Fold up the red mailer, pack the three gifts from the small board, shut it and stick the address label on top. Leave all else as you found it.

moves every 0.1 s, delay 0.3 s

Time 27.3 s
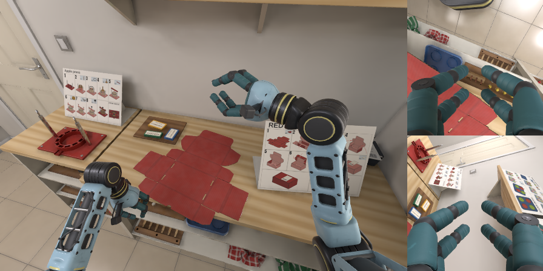C542 R510557349425512565507404526016t519484631i519516631m481516631r481484631e570614275 L440655323517598501402517492016t519516631i519484631m481484631r481516631e423619248 E492542

R529600491480479455500e499502496
R498607498486469460500e490507492
R480607497490464465500e484509489
R474603491492462470500e483510488
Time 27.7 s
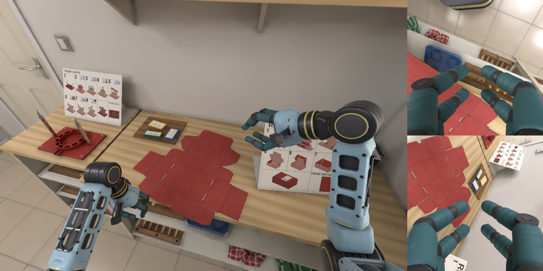C542 R533585343442563552465423554016t519484631i519516631m481516631r481484631e574614273 L440655323517598501402517492016t519516631i519484631m481484631r481516631e422619248 E492542

R474594484494462474500e483510487
R477585478495464477500e484509487
R480574476495466481500e486508488
R484563476496470484500e488506489
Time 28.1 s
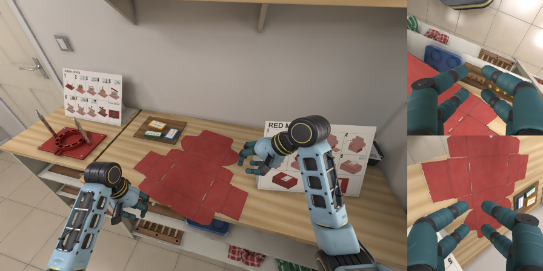C542 R531618342459588525423452543016t519484631i519516631m481516631r481484631e570617270 L440655323517599501402517492016t519516631i519484631m481484631r481516631e423619248 E492542

R487551478496474487500e490505491
R491540481497479490500e492504493
R494528485498484493500e494503495
R496518489499490495500
